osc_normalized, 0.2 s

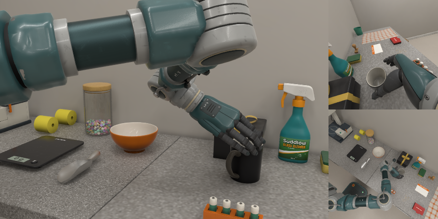R 572 -445 120, 59 -34 -73, -51 -86 -1, 96, tips 15 -12 123, 21 106 124, 4 106 125, -13 107 122, -28 104 102. Camera -181 -549 364, 90 36 -24, 37 -93 1

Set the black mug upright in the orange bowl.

[0.065, -0.040, -0.109, 0.000, 0.000, 0.000, -1.00, 0.000, 0.025, 0.006, 0.000, -0.012, 0.006, 0.000, -0.006, 0.000, 0.000, -0.018, 0.000, 0.000, -0.012, 0.006]
